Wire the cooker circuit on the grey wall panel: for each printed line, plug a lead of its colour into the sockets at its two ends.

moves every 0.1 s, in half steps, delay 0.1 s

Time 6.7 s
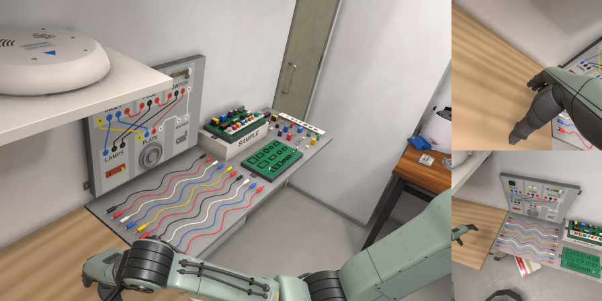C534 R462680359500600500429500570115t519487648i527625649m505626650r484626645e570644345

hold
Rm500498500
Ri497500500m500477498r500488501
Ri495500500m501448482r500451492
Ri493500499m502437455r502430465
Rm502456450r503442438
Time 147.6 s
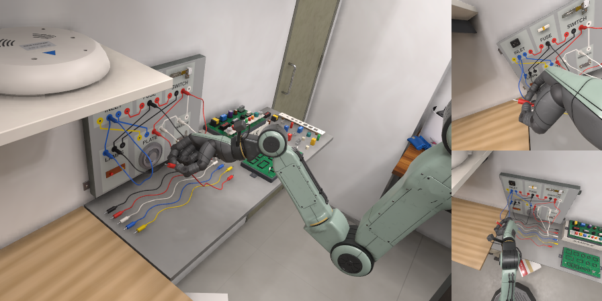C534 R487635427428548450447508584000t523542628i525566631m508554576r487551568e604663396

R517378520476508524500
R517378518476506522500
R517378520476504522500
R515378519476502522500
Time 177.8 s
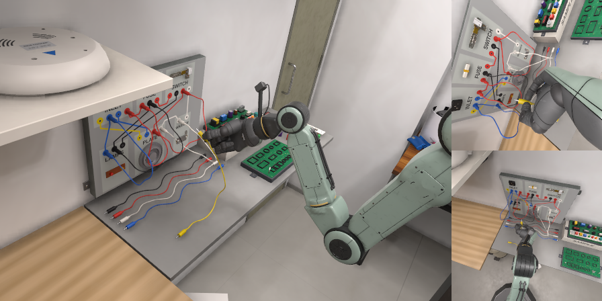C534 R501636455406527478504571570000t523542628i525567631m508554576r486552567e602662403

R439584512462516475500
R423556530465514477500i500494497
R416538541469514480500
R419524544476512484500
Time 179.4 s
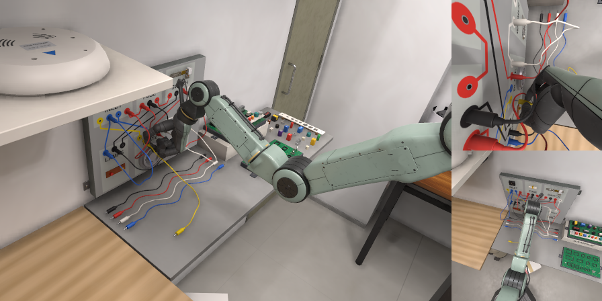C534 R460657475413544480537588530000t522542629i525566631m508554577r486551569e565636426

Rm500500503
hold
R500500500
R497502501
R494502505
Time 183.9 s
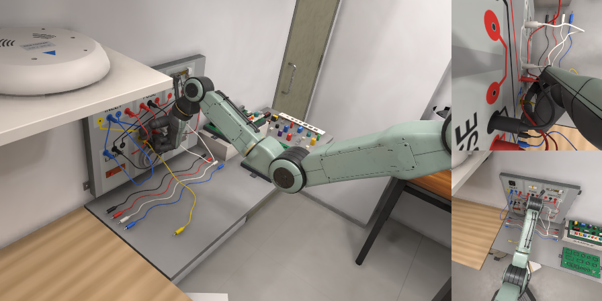C534 R455656480412544481537588530000t520543628i524567632m508554576r486551568e562631429

hold
R496502505t506522487i505478484r500500501
R500500506t504511493i502490491m500499505r500499505
R513492511t503498499i500504497m500498510r500500508
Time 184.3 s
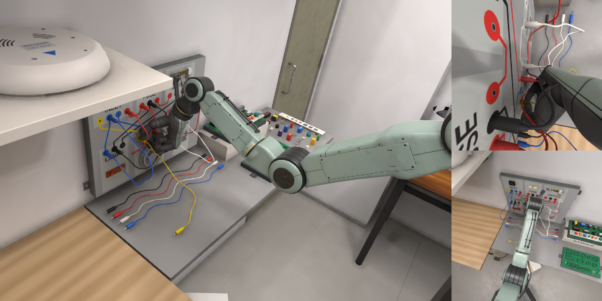C534 R455656480412544480537588530000t520543628i524567632m508554576r486551568e562631429

R534482513t502493501i499510499m499500509r500498510
R564468518t502492500i499510499m499500508
R585458516502498501500t501493501i499507501m500499504
R595460505510490503500i500501500m500500502
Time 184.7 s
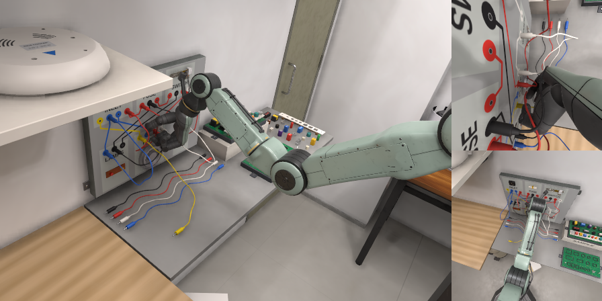C534 R463653482412544481537588530007t522538628i524575630m508553587r486549578e565634430

R595468490517482507500t500499500m500500501
R585484470526472510500t500504499i501497499m500500499r500500499
R579496456536466511500t500502500i500501500m500500501r500500501
R586500452544462512500
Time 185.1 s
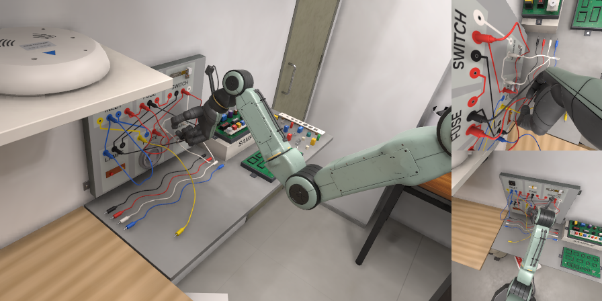C534 R481646479413542475527585546008t523535628i524573630m508552588r486549579e578644427

R597500453549462511500i498506502m500501502
R603500453552466508500i498508502
R609500455555468507500t499500500i497510502
R602508457551470504500i496511502
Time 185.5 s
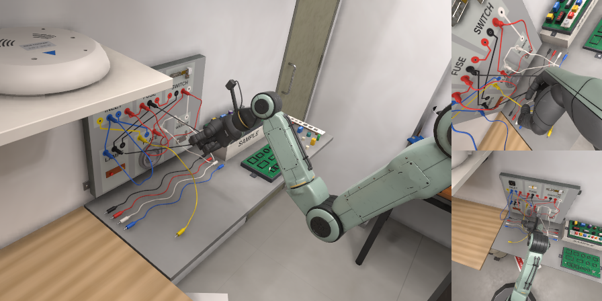C534 R495646465418544463499563578006t523537629i526570630m508553590r486549580e594657413

R590518461549474499500i495511501m500500499
R568538465542474492500i494509501
R527552460537468491500i498501500
R473570454533458487500i500495499
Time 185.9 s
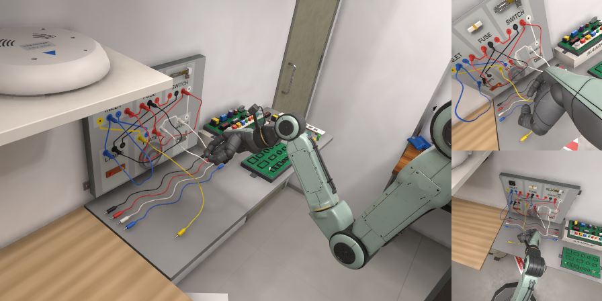C534 R509651455430558459472530591011t522537629i523582631m508553589r486549580e609663400

R443582448532454485500i501495499
R443584448532454485500
R461578452533454487500i500498500
R475570459532454491500
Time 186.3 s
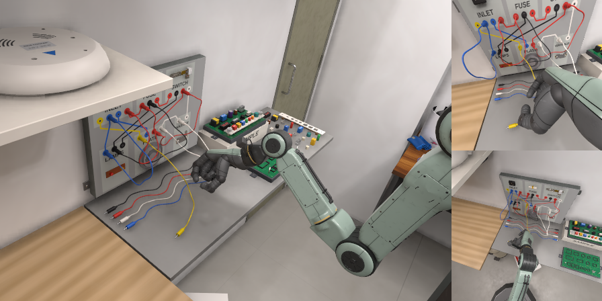C534 R502669444452576456443512581009t522537629i523578631m508553589r486549580e609664397

R476572463528458492500
R476570476519472493500
R484564491
R496544499502498501500
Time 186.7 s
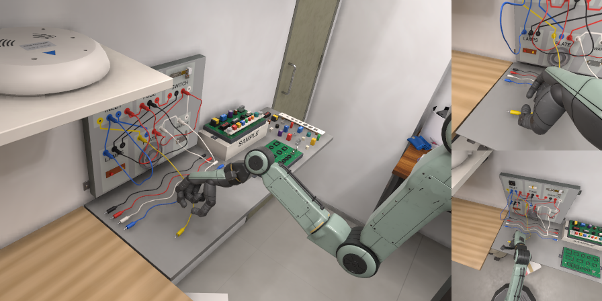C534 R497685436470587461421501562009t522537629i523576631m508553589r486549580e608664396

R506522500
R506506502
hold
hold
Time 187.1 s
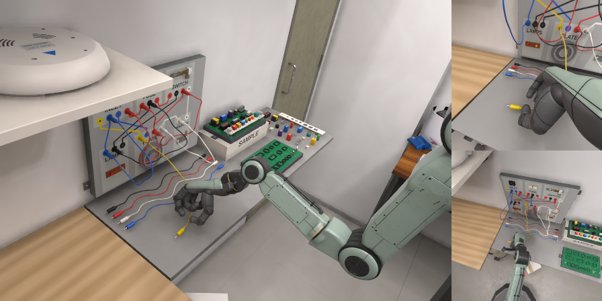C534 R497692436470587461421500561009t522537629i523576631m508553589r486549580e609664395

hold
R492516487500488500500
R485532474500478500500
R484536476500480500500
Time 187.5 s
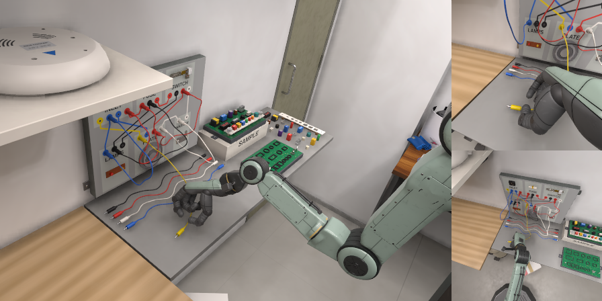C534 R496694435472587460418500558009t522537629i523576631m508553589r486549580e609664395

R488532486500486500500
R494522494
R501512498
R503506499502500501500
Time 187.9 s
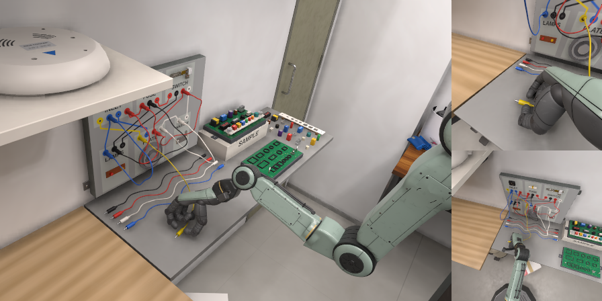C534 R494701431477587457412500548009t522537629i523576631m508553589r486549580e607664396

hold
R500502500t500499501
Rt500498501
Rt500499501i500498500
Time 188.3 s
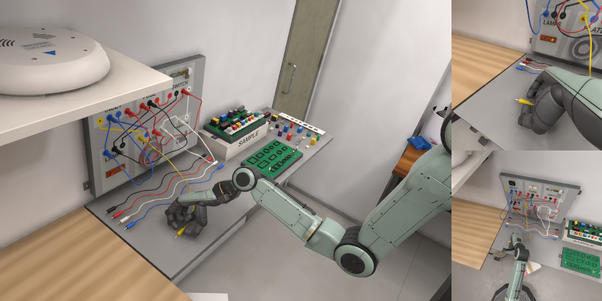C534 R494701431476588458412500548008t522538628i523576631m508553589r486549580e607664396

R504502499t500503501i501495500
R507502498i501495500
R507502498i501495500
Rt499502500i500495500
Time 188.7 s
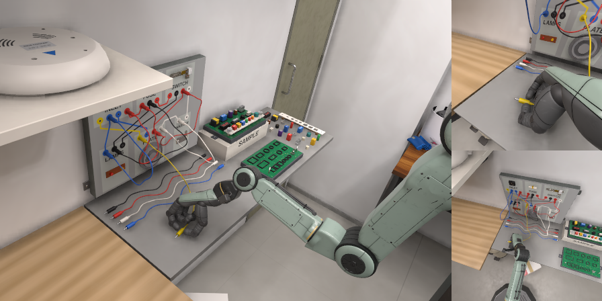C534 R495701431476588458412500548003t523540629i524572631m508553589r486549580e607664396

Rt499502500i500495500
Rt499503500i500499500
Rt499501499i500497498r500500499
Rt500504498i501494497m500500497r500500497
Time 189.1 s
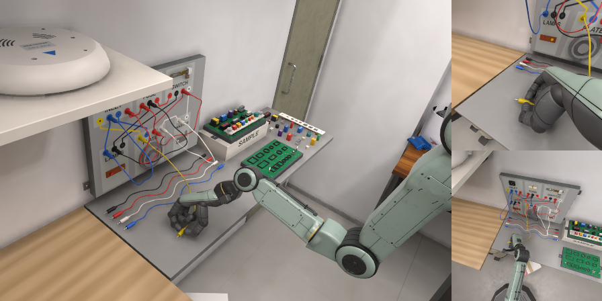C534 R495701430476588458412500548000t523542629i524568631m508553589r486549580e608664396

R500498500498500499500t500506497i501492496m500500496r500500496
R498472499496502501500t500505498i501494497m500500496
R494442500491508501500i501495498m500500496r500500497
R488424498474522502500t500503499i501497499m500500496r500500497
